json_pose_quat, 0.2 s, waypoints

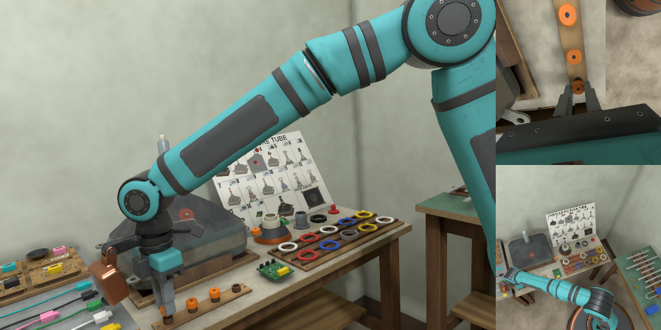R 473 560 38, 0 0 -100, -97 -23 0, 22. Camera -206 680 433, 88 -43 -20, -45 -89 -10
{"arm": {"position": [0.473, 0.560, 0.038], "rotation": [0.001, 0.786, -0.619, 0.000], "gripper": 0.022}}

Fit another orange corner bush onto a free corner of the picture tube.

{"arm": {"position": [0.497, 0.571, 0.073], "gripper": 0.012}}
